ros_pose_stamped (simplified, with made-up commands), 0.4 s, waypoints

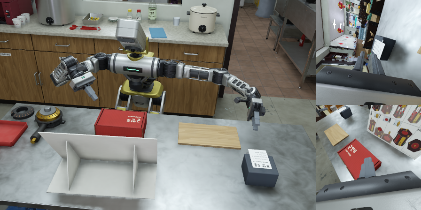R 542 -67 992, 35 71 -62, 90 -44 0, 0. L 532 681 955, 98 4 -21, -21 -2 -98, 23. Base. Camera 1643 428 1706, -83 -14 -53, -19 98 3
right_pose: {position: {x: 0.5425, y: -0.0665, z: 0.9917}, orientation: {x: -0.762, y: -0.477, z: -0.372, w: 0.232}}
right_gripper: {position: 0.0000}
left_pose: {position: {x: 0.5324, y: 0.6809, z: 0.9551}, orientation: {x: -0.564, y: 0.534, z: -0.439, w: 0.451}}
left_gripper: {position: 0.0225}
base: {forward: 0.0000, left: 0.0000, turn_left: 0.000}

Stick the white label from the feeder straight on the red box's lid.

right_pose: {position: {x: 0.5425, y: -0.0662, z: 0.9914}, orientation: {x: -0.762, y: -0.478, z: -0.371, w: 0.232}}
left_pose: {position: {x: 0.5727, y: 0.6924, z: 0.8905}, orientation: {x: -0.565, y: 0.535, z: -0.438, w: 0.450}}
left_gripper: {position: 0.0195}
base: {forward: -0.0001, left: 0.0000, turn_left: 0.000}
